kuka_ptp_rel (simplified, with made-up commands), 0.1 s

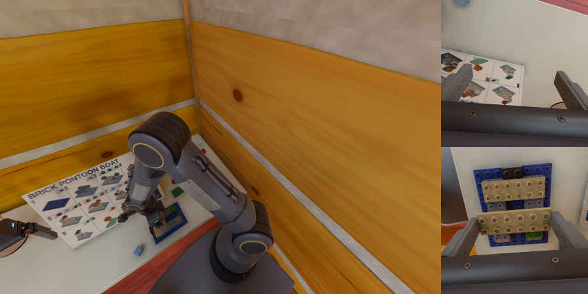R joints -41 51 -13 110 -14 30 141, 374 3 826, 0 0 -100, 99 -12 0, 95. L joints -11 16 -18 96 -16 68 0, 441 300 1031, 0 0 -100, 0 100 0, 110. Torso joints 511. Base. Camera 31 -53 1524, 50 -46 -73, -68 -74 0

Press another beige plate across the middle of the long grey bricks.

R: PTP_REL {A1 0.45, A2 1.43, A3 -0.16, A4 -0.23, A5 -0.01, A6 -1.30, A7 -0.18}
R: GRIP(84.7)
